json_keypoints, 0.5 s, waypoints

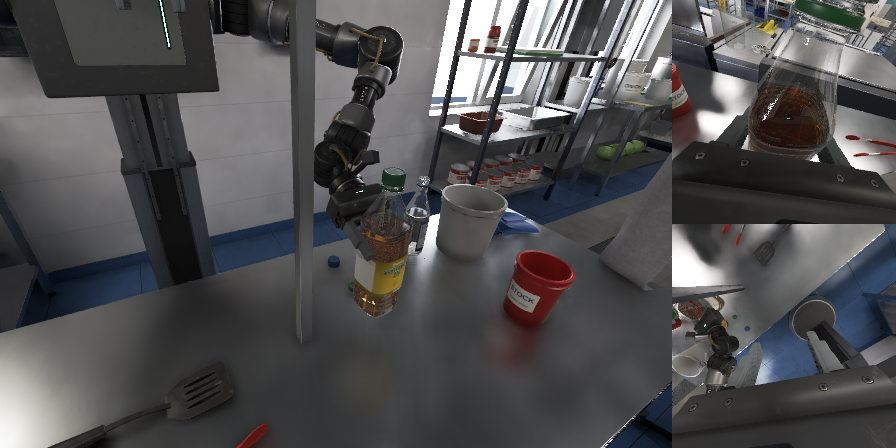R 461 40 547, 0 0 -100, -46 -89 0, 62. L 689 319 208, 92 7 -39, 7 -100 -1, 75. Camera 1050 5 533, -74 43 -52, 48 88 5
{"right": {"points": [461.3, 39.2, 666.5, 480.3, 75.9, 546.7, 442.6, 3.2, 546.4]}, "left": {"points": [579.0, 311.1, 254.7, 692.8, 271.5, 208.2, 686.1, 366.7, 208.7]}}

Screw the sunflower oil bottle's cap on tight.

{"right": {"points": [460.5, 39.2, 666.4, 479.6, 75.8, 546.6, 441.9, 3.2, 546.3]}, "left": {"points": [474.9, 294.1, 341.7, 550.6, 202.3, 296.5, 592.4, 276.1, 296.4]}}
